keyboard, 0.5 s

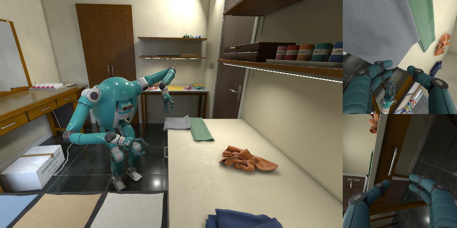R -176 604 910, 92 38 4, -34 87 -37, 40, tips 0 -29 145, 12 28 146, -12 28 146. L -3 430 1208, 28 75 -60, 55 -64 -54, 30, tips 0 24 146, 12 -23 147, -12 -23 146. Base. Camera 1347, 0 36 93, 100 -1 0

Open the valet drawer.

R> d43 f10 s6 i11 e3 l10
